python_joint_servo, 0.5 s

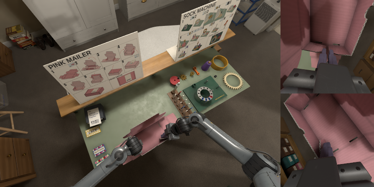R joints 15 39 -54 86 -62 -19 14, 274 -156 43, -21 42 -88, 98 9 -19, 0. L joints -12 15 -48 102 -8 -83 -5, 214 31 64, 0 0 -100, -89 -46 0, 10. Torso joints 715. Base. Head 0 68. Camera 217 0 943, 37 0 -93, 0 -100 0
right.servo_j([0.269, 0.682, -0.946, 1.499, -1.087, -0.326, 0.243])
right.gripper.move(0.000)
left.servo_j([-0.202, 0.254, -0.846, 1.775, -0.137, -1.450, -0.086])
left.gripper.move(0.010)
torso.move(0.715)
base.move(0.000, 0.000, 0.000)
head.move(0.000, 1.187)

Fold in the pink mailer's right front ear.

right.servo_j([0.219, 0.692, -0.936, 1.550, -1.069, -0.357, 0.335])
left.servo_j([-0.200, 0.254, -0.852, 1.756, -0.136, -1.435, -0.085])
left.gripper.move(0.012)
head.move(0.002, 1.187)
